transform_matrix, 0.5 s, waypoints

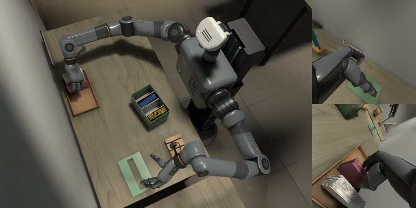R 653 -255 903, 34 0 -94, -15 99 -5, 38, tips 16 19 123, 26 74 124, 6 74 125, -15 74 121. L 477 332 1040, 54 -51 -67, -62 -78 10, 96, tips 17 13 122, 29 -106 123, 6 -107 125, -18 -107 121. Base. Camera 584 491 2158, -21 -35 -91, -92 39 6
right matrix: -0.929 -0.146 0.340 0.653 -0.154 0.988 0.003 -0.255 -0.337 -0.049 -0.940 0.903; gripper: 0.038; thumb: 0.016 0.019 0.123; index: 0.026 0.074 0.124; middle: 0.006 0.074 0.125; ring: -0.015 0.074 0.121
left matrix: 0.568 -0.624 0.537 0.477 -0.366 -0.775 -0.514 0.332 0.737 0.095 -0.669 1.040; gripper: 0.096; thumb: 0.017 0.013 0.122; index: 0.029 -0.106 0.123; middle: 0.006 -0.107 0.125; ring: -0.018 -0.107 0.121
base: 0.000 0.000 0.000

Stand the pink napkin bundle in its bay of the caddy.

right matrix: -0.929 -0.146 0.339 0.653 -0.154 0.988 0.004 -0.255 -0.336 -0.049 -0.941 0.903; gripper: 0.023; thumb: 0.017 0.028 0.122; index: 0.026 0.068 0.124; middle: 0.006 0.067 0.124; ring: -0.015 0.066 0.121
left matrix: 0.567 -0.624 0.537 0.477 -0.366 -0.776 -0.514 0.332 0.738 0.095 -0.669 1.041
